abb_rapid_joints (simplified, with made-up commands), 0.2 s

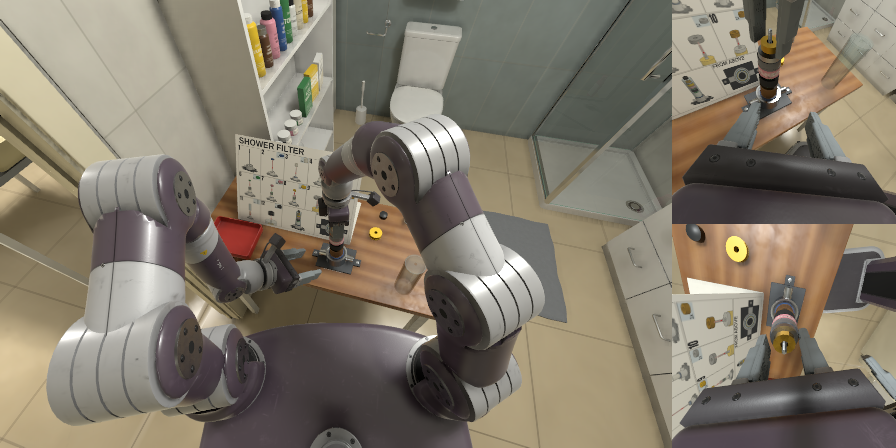R joints -27 24 26 90 -1 40 -68, 427 -3 194, 1 -1 -100, -99 -10 -1, 41. L joints 10 -3 65 123 120 54 -6, 323 74 176, 47 -64 -61, -81 -59 -1, 64. Torso joints 740. Base. Head 0 56. Camera 13 1 824, 56 0 -83, 0 -100 0
T_ROB_R: MoveAbsJ [-27.1,23.9,26.4,89.8,-0.7,39.6,-68.3], v10, fine, tool0;
T_ROB_R: g_MoveTo 41.4;
T_ROB_L: MoveAbsJ [9.6,-3.2,64.7,123.2,119.9,54.3,-5.6], v10, fine, tool0;
T_ROB_L: g_MoveTo 64.2;
Set_torso [739.8];
Set_base [0.0,0.0,0.0];
Set_head [-0.1,56.0];

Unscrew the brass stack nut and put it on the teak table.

T_ROB_R: MoveAbsJ [-27.0,23.8,26.5,89.9,-0.1,39.6,-38.8], v10, fine, tool0;
Set_head [0.0,55.9];
